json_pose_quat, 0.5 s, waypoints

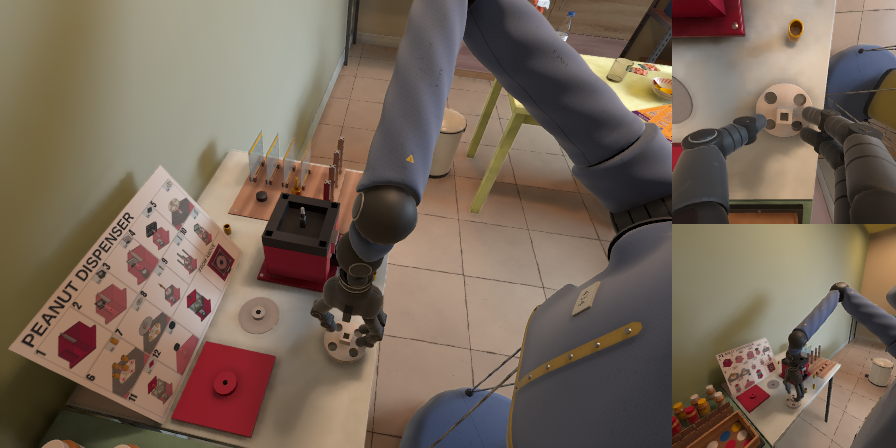R 517 99 58, 0 0 -100, -98 -21 0, 45, tips 0 -35 177, 15 33 178, -15 33 178. Base. Camera 402 451 788, 28 -61 -74, -89 -46 5
{"arm": {"position": [0.517, 0.099, 0.058], "rotation": [0.002, -0.779, 0.627, 0.000], "gripper": 0.045, "thumb": [0.000, -0.035, 0.177], "index": [0.015, 0.033, 0.178], "middle": [-0.015, 0.033, 0.178]}, "base": [0.000, 0.000, 0.000]}

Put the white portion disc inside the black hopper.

{"arm": {"position": [0.517, 0.099, 0.052], "rotation": [0.003, -0.779, 0.627, 0.000], "gripper": 0.044, "thumb": [0.000, -0.032, 0.177], "index": [0.015, 0.030, 0.178], "middle": [-0.015, 0.030, 0.178]}, "base": [0.000, 0.000, -0.001]}
